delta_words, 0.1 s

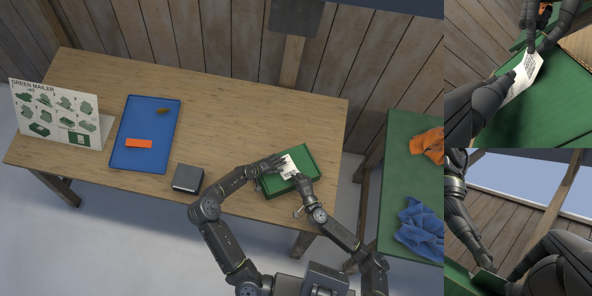R 264 1688 666, -37 46 80, -9 -88 47, 0, tips 13 29 104, 15 39 104, 5 38 54, -8 35 49, -18 35 44. L 167 1735 699, 17 98 12, -82 21 -54, 24, tips 46 -87 62, 23 -120 81, 3 -127 88, -15 -121 82, -33 -103 71. Base. Camera 2594, -2 90 43, 100 2 0

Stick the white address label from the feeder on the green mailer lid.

R right 0t500504499i501495498m500500500r500499500l501499501 L left 1 down 9 away 1 tipaway 0 close 1t499500500i500500501m500498496 B500500500
